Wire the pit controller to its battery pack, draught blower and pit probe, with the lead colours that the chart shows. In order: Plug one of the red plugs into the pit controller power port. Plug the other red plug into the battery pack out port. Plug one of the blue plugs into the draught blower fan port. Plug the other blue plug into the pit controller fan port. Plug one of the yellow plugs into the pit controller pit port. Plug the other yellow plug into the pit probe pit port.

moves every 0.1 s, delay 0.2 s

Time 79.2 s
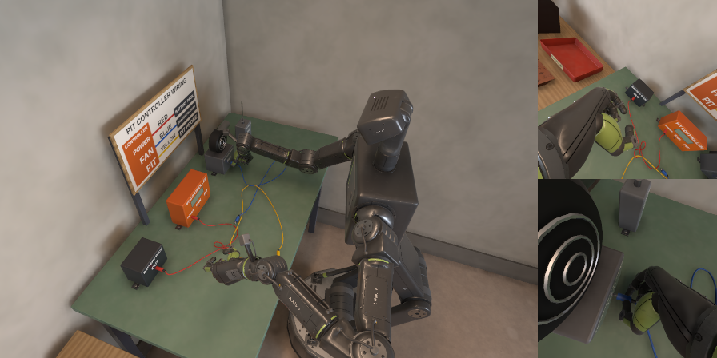C545 R464784557456589486540533585001t517534606i519556608m506545562r490543556l478542551e548751527 L466724391468549581584474548012t517472606i517434608m506456574r490460566l478461559e557697311

Rt503511494i502490494
Rt503513493i502489493
Rt503514492i502487492
Rt503516491i501486491
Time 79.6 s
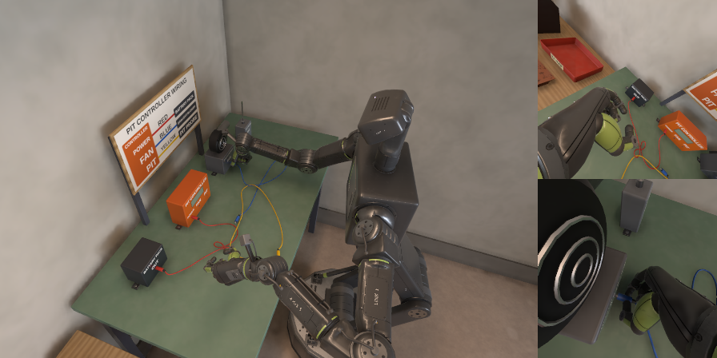C545 R463784557456589486540533585001t517535606i519556608m506545562r490543556l478542551e547750527 L466724391468549581584474548012t517472606i517434608m506456574r490460566l478461559e556697311

Rt504517490i503485490
hold
hold
hold
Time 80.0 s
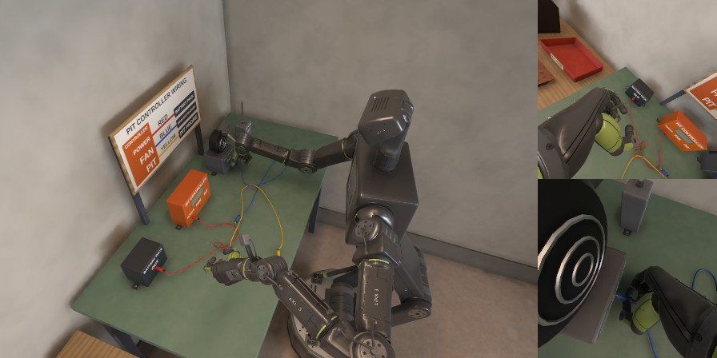C545 R463784557456589486540533586001t517535606i519556608m506545562r490543556l478542551e547750527 L466724391468549581584474548012t517472606i517434608m506456574r490460566l478461559e556697311

R500498503t504520487i504483488
R500497503t505523484i505479485
R498497503t505524483i505479484
R496498504
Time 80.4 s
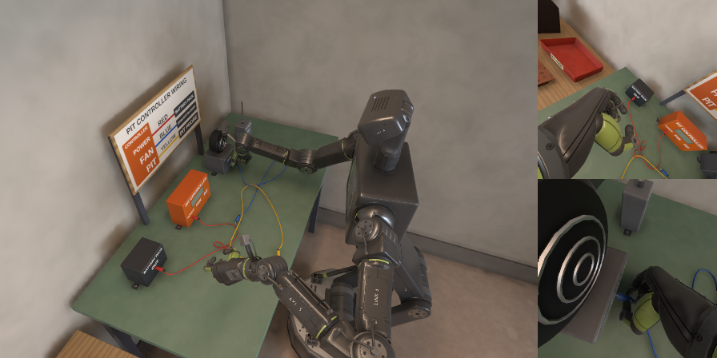C545 R463784557456589486540533586001t517535606i519556608m506545562r490543556l478542551e547750527 L466724391468549581584474548012t517472606i517434608m506456574r490460566l478461559e556697311

R495498504
R495498504
hold
hold
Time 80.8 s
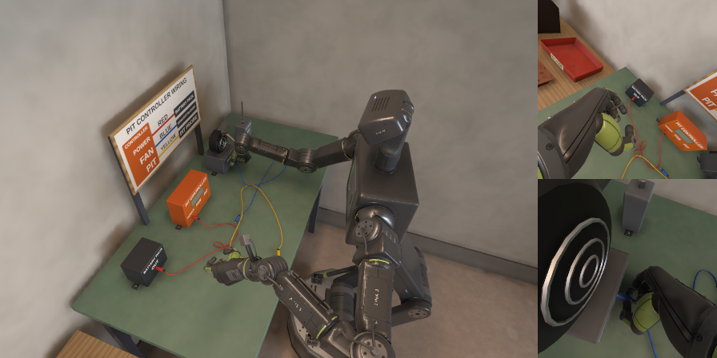C545 R462784557456589486540533586000t517535606i518556608m506545562r490543556l478542551e546749527 L466724390468549581584474548012t517472606i517434608m506456574r490460566l478461559e556697311

hold
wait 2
R496498504
R495498505
R493498505
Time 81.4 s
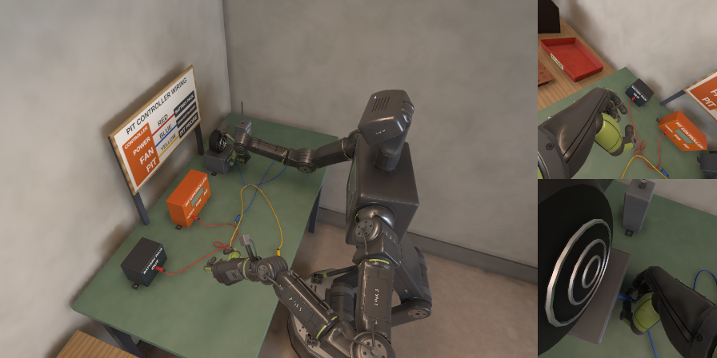C545 R461784557456589486540533586000t517535606i518556608m506545562r490543556l478542551e546749527 L466724390468549581584474548012t517472606i517434608m506456574r490460566l478461559e556697311

R492499505
Rt505523484i506478482
hold
hold
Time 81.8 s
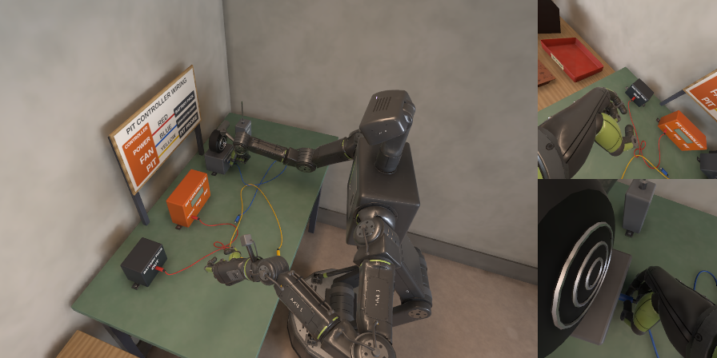C545 R461784557456589486540533585000t516536606i518557608m506545562r490543556l478542551e545748527 L467724390468548581584474548012t517472606i517434608m506456574r490460566l478461559e556697311

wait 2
R495499504t503512493i503487492
R497499503t501500500i500499500
R499499502t500498500i500502500
R502500500t501495501i500504500e504502504
R505501498500499502500e507505504
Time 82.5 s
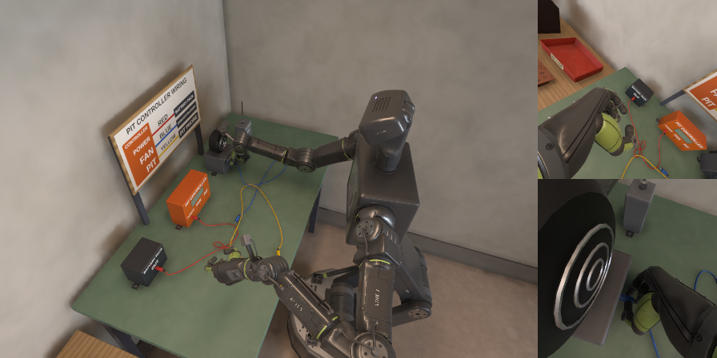C545 R461783558456589486540533585001t514535606i518557609m506545562r490543556l478542551e545748527 L467724391468549581584474548012t517472606i517434608m506456574r490460566l478461559e556697311

R506500498501499503500t500497500
R506497498502500504500t501500500i500502500m500499504r500499502l500499501
R506498498501500505500m500498507r500498506l501498505
R505500499501500505500t502501500m500498508r500499504l501499504
